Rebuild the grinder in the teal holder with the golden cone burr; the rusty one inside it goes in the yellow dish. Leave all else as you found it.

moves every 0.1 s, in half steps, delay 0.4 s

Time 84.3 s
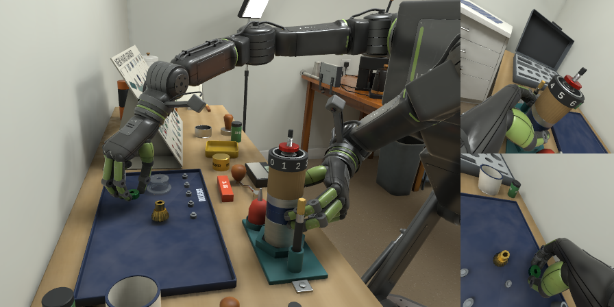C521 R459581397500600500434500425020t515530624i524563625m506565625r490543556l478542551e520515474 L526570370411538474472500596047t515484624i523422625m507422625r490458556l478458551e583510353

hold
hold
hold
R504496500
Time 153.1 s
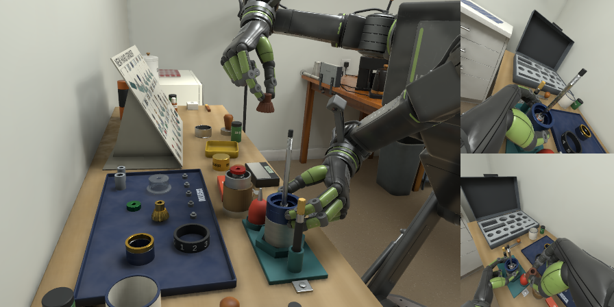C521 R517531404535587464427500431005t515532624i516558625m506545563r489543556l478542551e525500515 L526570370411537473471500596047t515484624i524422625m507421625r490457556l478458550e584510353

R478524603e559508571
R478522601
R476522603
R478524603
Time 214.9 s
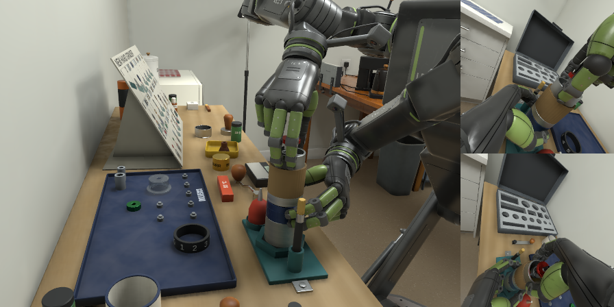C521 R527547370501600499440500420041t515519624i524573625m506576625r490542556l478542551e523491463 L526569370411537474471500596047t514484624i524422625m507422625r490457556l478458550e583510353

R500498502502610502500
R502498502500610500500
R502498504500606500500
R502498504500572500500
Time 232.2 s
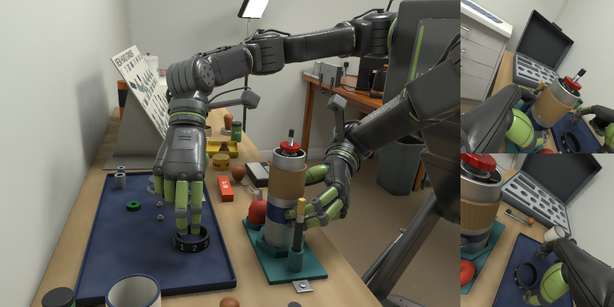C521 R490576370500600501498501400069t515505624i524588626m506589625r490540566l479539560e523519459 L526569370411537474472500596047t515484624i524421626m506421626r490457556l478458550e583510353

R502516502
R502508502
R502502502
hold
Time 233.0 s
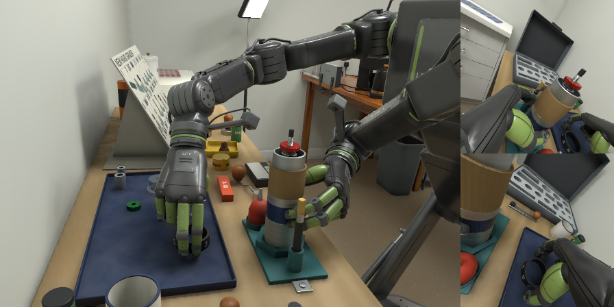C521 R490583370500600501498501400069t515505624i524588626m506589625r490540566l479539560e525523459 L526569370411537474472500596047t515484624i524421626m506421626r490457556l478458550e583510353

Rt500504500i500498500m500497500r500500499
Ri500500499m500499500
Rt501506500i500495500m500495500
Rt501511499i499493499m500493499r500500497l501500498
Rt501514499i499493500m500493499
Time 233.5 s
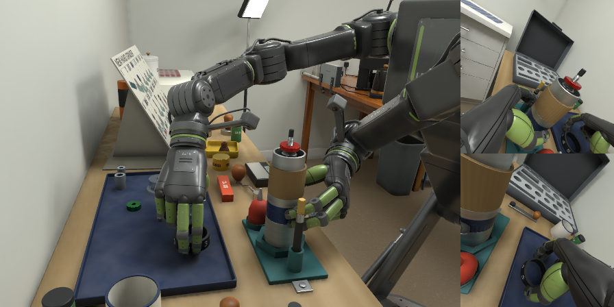C521 R490583370500600501498501400058t515511624i524584626m506584625r490540565l478539559e524523459 L526569370411537474472500596047t515484624i524421626m506421626r490457556l478458550e583510353

Rr500500497l501501497
R504494500t500515498i500493499m500491498r500500497
R504488500i500492499l500500498
R502476500r500500497l500500498
R502460502l500500498
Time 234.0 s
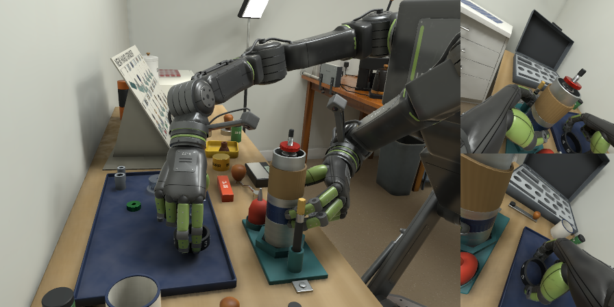C521 R490583370500600501498501400053t515513624i523581625m506582625r490540563l479539557e524523459 L526569370411537474472500596047t515484624i524421626m506421626r490457556l478458550e583510353

R504442502r500501497l500501498
R504426502
R506414501e492454503
R512404501r499501499l500501498e492446503
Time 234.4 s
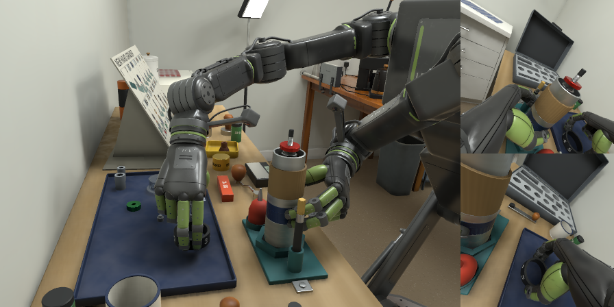C521 R490580370500600501498501400053t515513624i524580625m506581625r490540560l479540554e524521459 L526569370411537474472500596047t515484624i524421626m506421626r490457556l478458550e583510353

R526402499e495450511
R546408500500498500500e493456513
R556412501500496500500r500502499e495456511
R560412500500494500500e499452508
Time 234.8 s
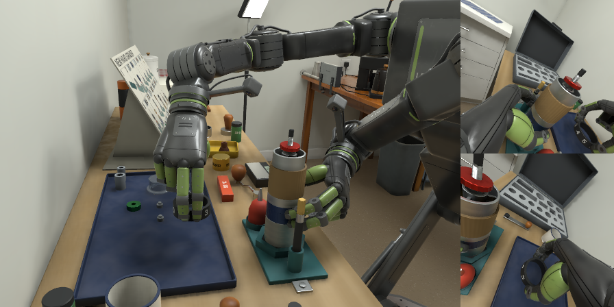C521 R490564370500600501498501400053t515513624i524580625m507581625r490541557l478541552e522511461 L526569370411537474472500596047t515484624i524421626m506421626r490457556l478458550e583510353

R562416500
R566420500500496498500
R574430499500494500500
R588458499500492500500
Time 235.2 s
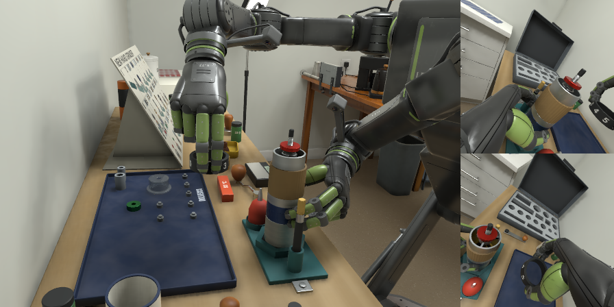C521 R500544370500600500500500400053t515513624i524580625m507581625r490543556l478542551e521501465 L526569370411537474472500596047t514484624i524421626m506421626r490457556l478458550e583509353

R586494500500492500500
R566528500e498506502
R540548500502498498500e498514500
R518548500500498498500
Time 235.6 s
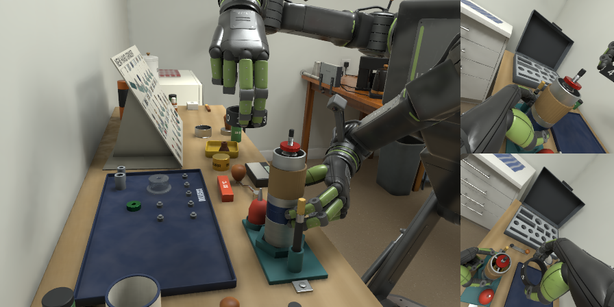C521 R514529369500600500504500400053t515513624i524580625m507581625r490543556l478542551e521494467 L526569370411537474472500596047t515484624i524421626m506421625r490457556l478458550e583510353

R504538500
R500522502
R502510502
hold
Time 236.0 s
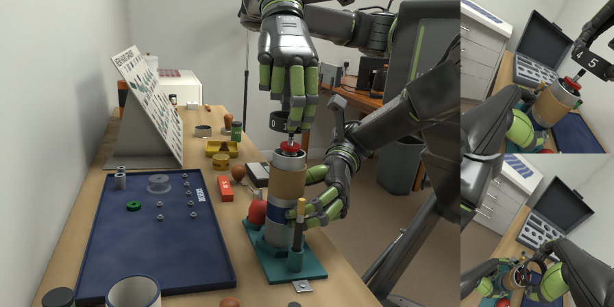C521 R527537369500600501507501400053t515513624i524580625m507581625r490543556l478542551e521496468 L526569370411537474472500596047t515484624i524421626m506421625r490457556l478458550e583510353

hold
hold
R504498500
R504498502
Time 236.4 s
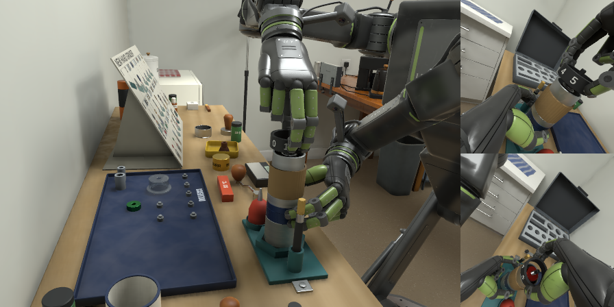C521 R526540369500600500507500400053t515513624i524580625m507581625r490543556l478542551e521498468 L526569370411537474472500596047t515484624i524421626m506421625r490457556l478458550e583510353

R504502502
R504506502
R504508502
R502508502
R502508500
R502508500
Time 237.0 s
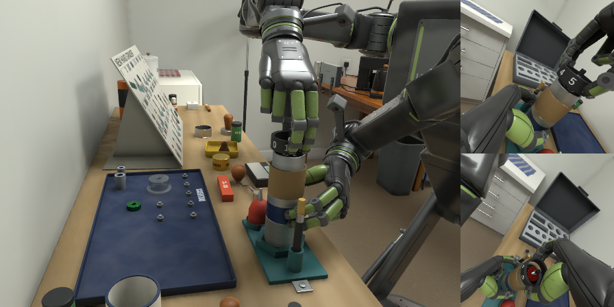C521 R527541369500600500507500400053t515513624i524580625m507581625r490543556l478542551e520499468 L526569370411537474472500596047t515484624i524421626m506421625r490457556l478458550e583510353

R502508500t502515498m500492499
R502508500
R504508500
R504510502
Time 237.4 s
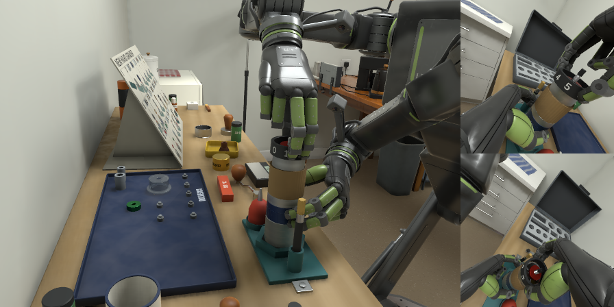C521 R527543369500600500507500400053t515513624i524580625m507581625r490543556l478542551e520500468 L526569370411537474472500596047t515484624i524421626m506421626r490457556l478458550e583510353

R504510502
R502510500
R502506500
R502498500 L502498500
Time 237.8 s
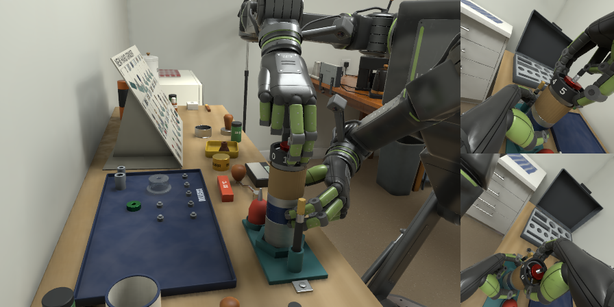C521 R527545369500600500507500400053t516513624i524580625m507581625r490543556l478542551e520501469 L526569370411537474472500596047t515484624i524421626m506421625r490457556l478458550e583510353

R504496502
hold
hold
hold
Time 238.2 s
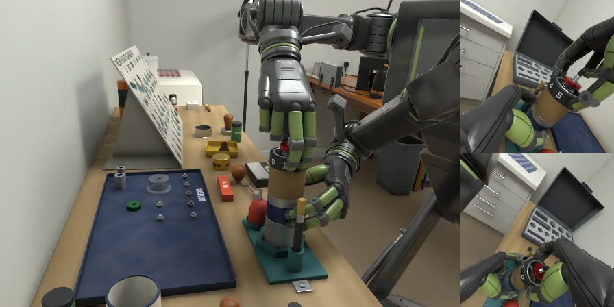C521 R527547369500600500507500400053t516513624i524580625m507581625r490543556l478542551e520502468 L526569370411537474472500596047t515484624i524421626m506421625r490457556l478458550e583510353

hold
Rt500514499i499494500m500493499
R502498500t500506500i500497500m500497500
R502500500t500499500i500501500m500501500
Rt501498500i500503500m500502500
Rt501496500i500505500m500504500
hold
Rr500499502l500499501
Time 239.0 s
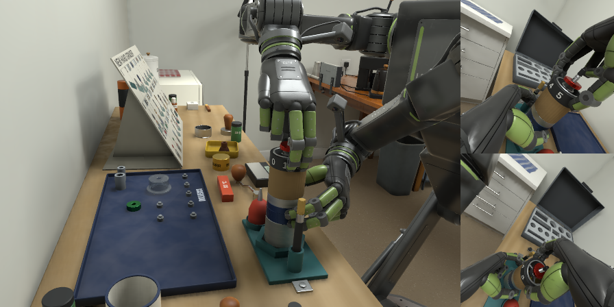C521 R527547369500600500507500400054t515512624i524580625m507582626r490543556l478542551e520502469 L526569370411537474472500596047t515484624i524421626m506421625r490457556l478458550e583510353

Rt499499500r500497503l500499504
Rr500498506l500499503
R502492502r500499505l501499505
R504482502r500499504
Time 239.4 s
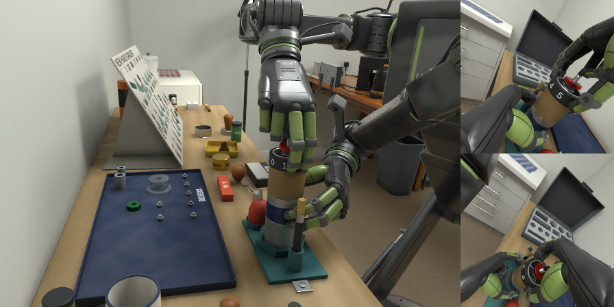C521 R527547369500600500507500400062t516509624i524585625m507586626r490543556l478542551e520502468 L526569370411537474472500596047t515484624i524421626m506421625r490457556l478458550e583510353

R504466500r500499503l500500503
R502454500r500500502l500500502
R496440502500502502500r500500502
R490426505500504500500
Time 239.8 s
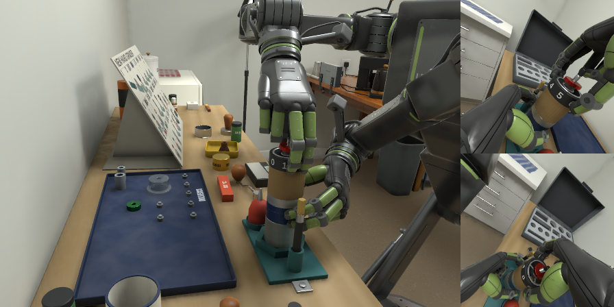C521 R527546370500600500507500400063t515508624i524585625m507586626r490540562l478540556e520501469 L526569370411537474472500596047t515484624i524421626m506421625r490457556l478458550e583510353

R465440515500514500500r500500501l501500501
R432470529500524500500e499482526
R411498539500530500500
R409518539500530500500
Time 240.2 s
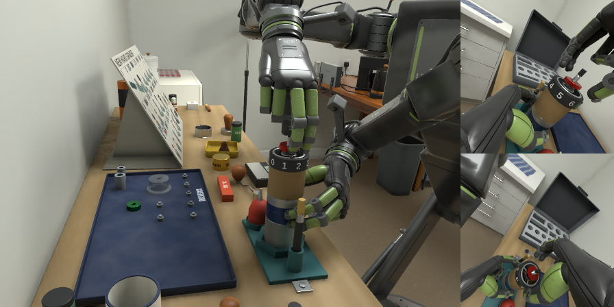C521 R526536370500600500506500400063t515508624i524585625m507586626r490540565l478540558e521496468 L526569370411537474472500596047t515484624i524421626m506421625r490457556l478458550e583510353

R413534537500530500500
R415540534500530502500
R417540534500528502500
R417540536500528502500e498516516
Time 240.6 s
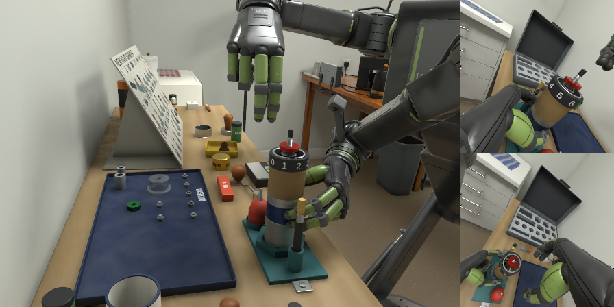C521 R511531376500600500489500401063t515508624i524585625m507586626r490540566l479540559e520495475 L526569370411537474472500596047t515484624i524421626m506421625r490457556l478458550e583510353

R417540536500530500500e499512512
R415538534498530500500
R417540534500528502500
R417540534500528502500
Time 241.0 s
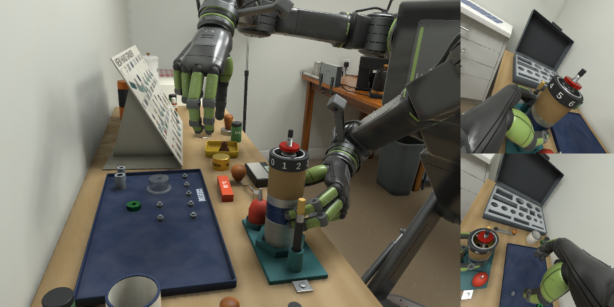C521 R489541385500600500465501406063t515508624i524585625m507586626r490540566l479540559e519499479 L526569370411537474472500596047t515484624i524421626m506421625r490457556l478458550e583510353

R421544532500528502500
R426552529500526502500
R450564521500518502500
R479576510
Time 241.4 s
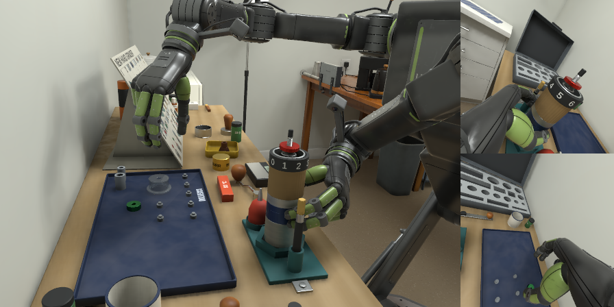C521 R473549391500600500448500415063t515508624i524585625m507586626r490540566l479540559e519503480 L526569370411537474472500596047t515484624i524421626m506421625r490457556l478458550e583510353

R496572502e503534488 Lt504469492
R502560500e503528488
R504540500e503520494
R506528499500502500500
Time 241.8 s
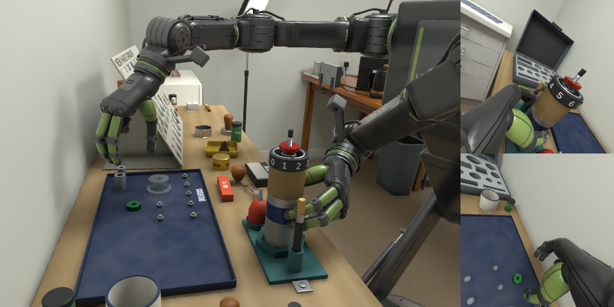C521 R459565397500600500435500424063t515508624i524585625m507586626r490540566l479540559e519511477 L526569370411537474472500596047t515484624i524421626m506421625r490457556l478458550e583510353

R504512500
hold
hold
hold
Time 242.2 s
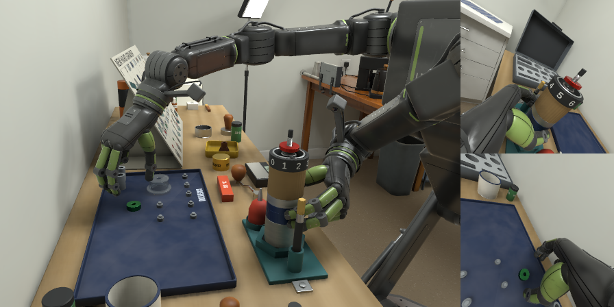C521 R458575397500600500434500425063t515508624i524585625m507586626r490540566l479540559e519515476 L526569370411537474472500596047t515484624i524421626m506421625r490457556l478458550e583510353

hold
R504502498t500502500i500498500m500497500
R506510497t500512500i500488500m500488500
R506520497m500488500
R506524499t500511500i500493500m500493500
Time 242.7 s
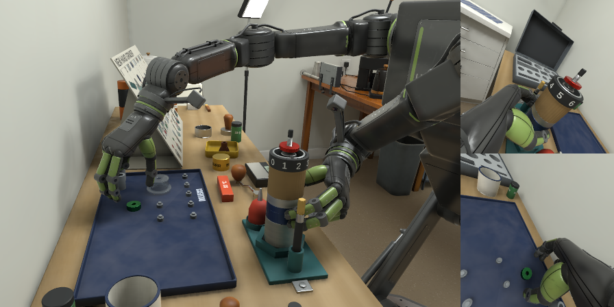C521 R458576397500600500434500425063t515508624i524585625m507586626r490540566l479540559e519515475 L526569370411537474472500596047t515484624i524421626m506421625r490457556l478458550e583510353

R504522500t500503500i499495500m500495500
R502518500t500503500
R502512500m500497499
R504506500t501508498i500496499m500496498r500501498l500500499
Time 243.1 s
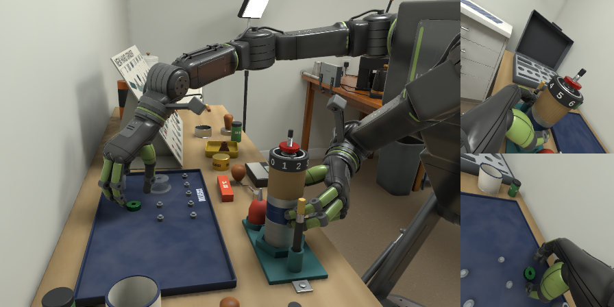C521 R459581396500600500434500425039t515520625i524574625m507574626r490540566l479540559e520518475 L526569370411537474472500596047t515484624i524421626m506421625r490457556l478458550e583510353

Rt500501500i501500500m499500500r500501500l500499500 Lt502469492
Ri500501500m500501501r500500501
Rm500502501
Rt500497500
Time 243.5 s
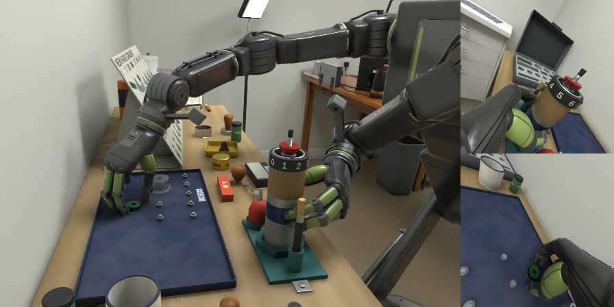C521 R459584396500600500434500425029t515525624i523569625m507569624r490540565l479540559e520520474 L526569370411537474472500596047t515484624i524421626m506421625r490457556l478458550e583510353

hold
Rt500504500i500496500m500495500
Rt500507500
Rt500504500i500495500m500495500
Rt500505500i500495500m500495500
Ri500495500m500495500
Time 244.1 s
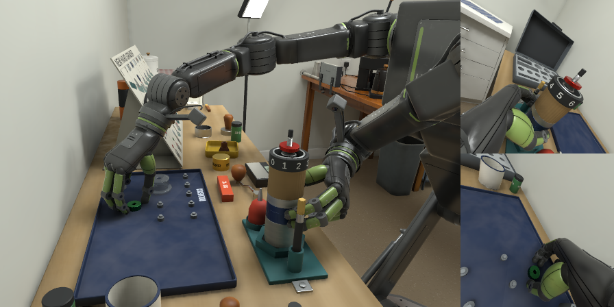C521 R459584396500600500434500425032t515523624i523570625m506570625r490540566l479539559e520520474 L526569370411537474472500596047t515484624i524421626m506421625r490457556l478458550e583510353

Rt500505500m500499500
Rt500506498m500497498r500500499
Rt501513496i499496498m500494497r500500497l500501498
Rt501518494i499493497m499492496l501500497
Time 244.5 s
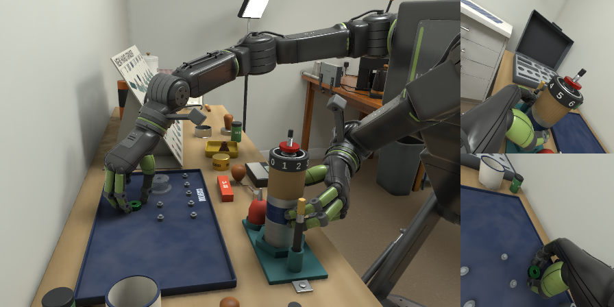C521 R459584397500600500434500425022t515527625i523564625m506564626r490540566l479539559e520520474 L526569370411537474472500596047t515484624i524421626m506421625r490457556l478458550e583510353

Rt501516495r500500497l501500497
Rt501516495i499492498m500491497r500500497l501501497
R504490500r500500497l500500498
R504482500r500500497l500500498
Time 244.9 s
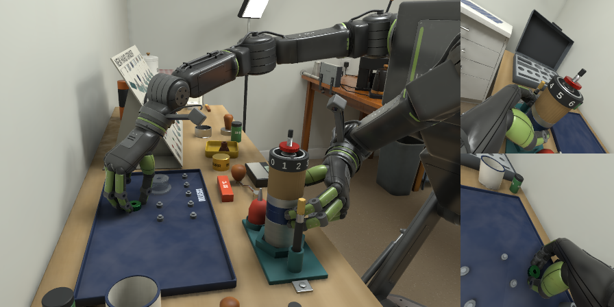C521 R459584396500600500434500425020t516529624i523563625m506563625r490540564l479539557e520520474 L526569370411537474472500596047t515484624i524421626m506421625r490457556l478458550e583510353

R502464500r500500497l500500498
R502448502
R502428502r500501498l500501498
R506414499500498500500e497458506
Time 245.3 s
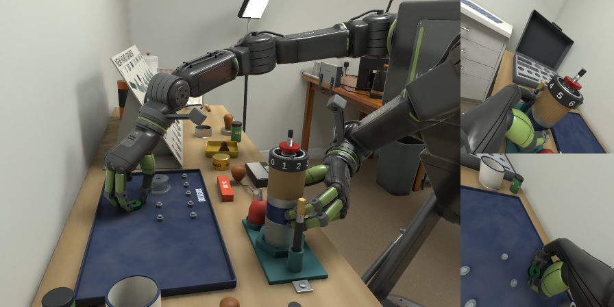C521 R459583396500600500434500425019t516529624i524563625m507563625r490540560l479539554e520519474 L526569370411537474472500596047t515484624i524421626m506421625r490457556l478458550e583510353

R521404492500494500500e497450508
R539406486500488500500r499501499l500501499e495454513
R564422478500480500500e497466510
R585438468500472500500e499472508
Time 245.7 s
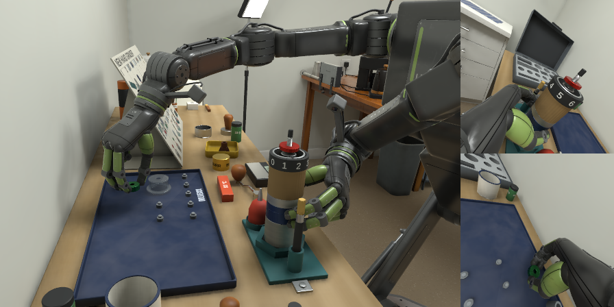C521 R459566396500600500435500424019t516529624i524563625m507563625r491541558l479540552e519512476 L526569370411537474472500596047t515484624i524421626m506421625r490457556l478458550e583510353

R595446463500470500500r500501499
R595448463502468500500
R595446463500468500500
R595448463500468498500
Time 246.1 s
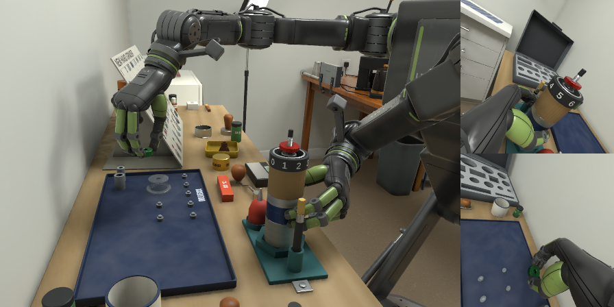C521 R474551391500600500448500414019t516529624i524563625m507563625r490541557l478541551e519503480 L526569370411537474472500596047t515484624i524421626m506421625r490457556l478458550e583510353

R595448463500470498500
R595450463502468500500e505474473
R595450463500468500500
R595456463500468500500
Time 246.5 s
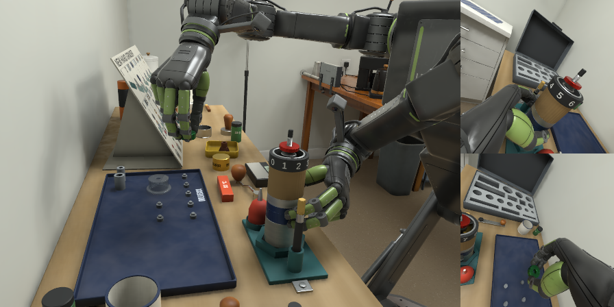C521 R491541384500600500467500406019t516529624i524563625m507563625r490542556l478541551e519499480 L526569370411537474472500596047t515484624i524421626m506421625r490457556l478458550e583510353

R591472465500470500500
R581488468500474500500
R566502475500478498500
R549510483500484498500
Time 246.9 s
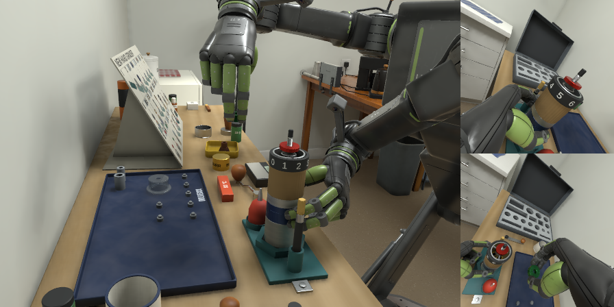C521 R511531376499600500490500400019t516529624i524563625m507563625r490542556l478541551e520494474 L526569370411537474472500596047t515484624i524421626m506421625r490457556l478458550e583510353

R527514491500492500500
R512512497
R502506500
hold
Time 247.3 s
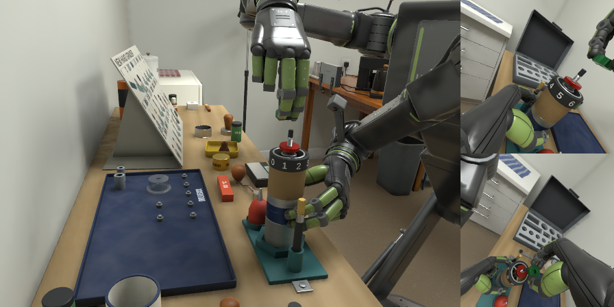C521 R525531370500600500507500400019t516529624i524563625m507563625r490542556l478541551e521495468 L526569370411537474472500596047t515484624i524421626m506421625r490457556l478458550e583510353

hold
hold
hold
hold
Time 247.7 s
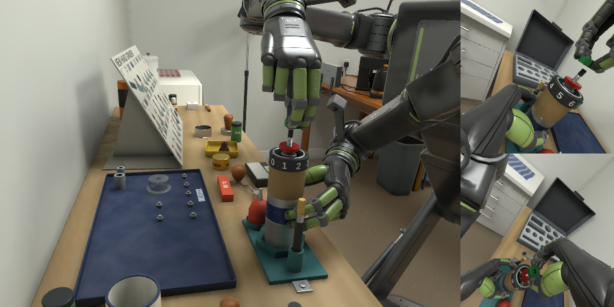C521 R526533369500600500508500400019t516529624i524563625m507563625r490542556l478541551e521496468 L526569370411537474472500596047t515484624i524421626m506421625r490457556l478458550e583510353

hold
R502500500
R502502500
R502506500
R502508502
R504510502e500498498
R504510502
R504508500
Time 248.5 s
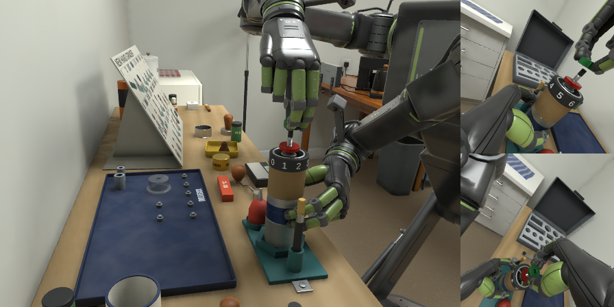C521 R526534369500600500508500400019t516529624i524563625m507563625r490542556l478541551e521497468 L526569370411537474472500596047t515484624i524421626m506421625r490457556l478458550e583510353

R502508500
R504508500
R504510500
R504508500
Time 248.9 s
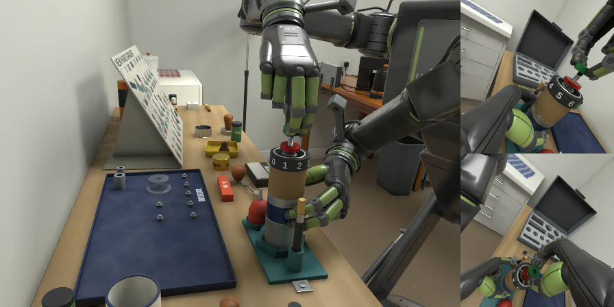C521 R526536370500600500508500400019t516529624i524563625m507563625r490542556l478541551e521497468 L526569370411537474472500596047t515484624i524421626m506421625r490457556l478458550e583510353

R502508500
R502508502
hold
R502498500
